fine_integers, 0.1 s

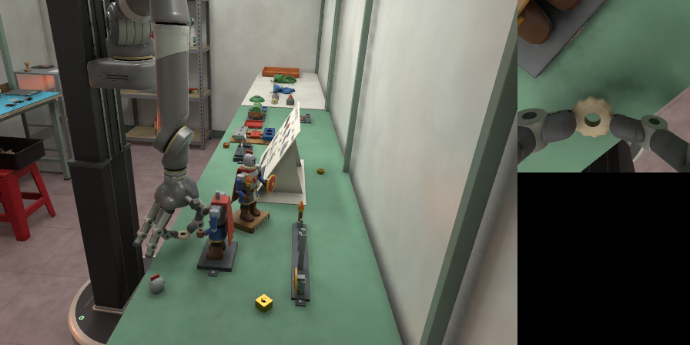R 315 -347 838, 0 -1 -100, -70 -71 0, 28, tips 0 -36 159, 30 100 174, 0 15 160, -30 108 170. Camera 639 -1185 1425, -12 91 -41, 99 14 3
31522,-34665,83843,29002,-11929,51,2810,0,-3613,15874,3034,9983,17409,0,1527,16010,-3034,10807,17028

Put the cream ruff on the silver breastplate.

31713,-34714,88860,29160,-11773,1,1346,0,-2655,15460,3034,9595,17603,0,214,15288,-3034,10807,17026
